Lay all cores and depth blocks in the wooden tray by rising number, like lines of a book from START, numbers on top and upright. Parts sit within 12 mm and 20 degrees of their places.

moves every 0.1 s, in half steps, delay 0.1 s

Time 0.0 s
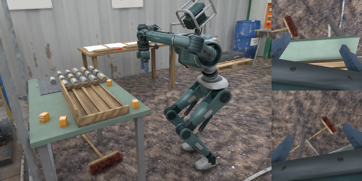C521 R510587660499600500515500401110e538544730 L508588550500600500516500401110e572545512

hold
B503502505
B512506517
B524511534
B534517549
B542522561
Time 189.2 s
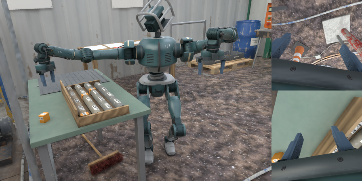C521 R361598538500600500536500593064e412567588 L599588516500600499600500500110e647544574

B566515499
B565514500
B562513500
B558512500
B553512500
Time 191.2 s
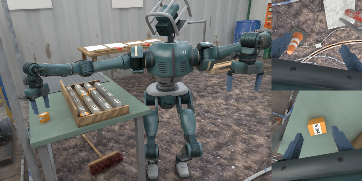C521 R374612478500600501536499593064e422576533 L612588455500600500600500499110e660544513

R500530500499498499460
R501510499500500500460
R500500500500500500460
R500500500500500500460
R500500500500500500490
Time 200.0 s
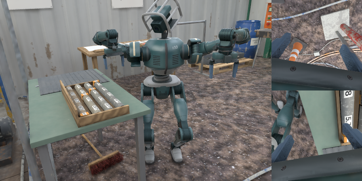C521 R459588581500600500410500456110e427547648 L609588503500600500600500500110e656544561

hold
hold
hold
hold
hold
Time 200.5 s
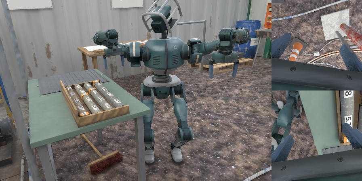C521 R459588581500600500410500456110e427547648 L609588503500600500600500500110e656544561

hold
hold
hold
hold
hold
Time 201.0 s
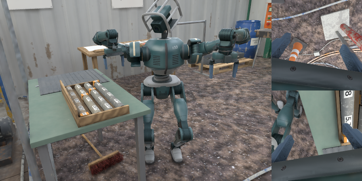C521 R459588581500600500410500456110e427547648 L609588503500600500600500500110e656544561

done
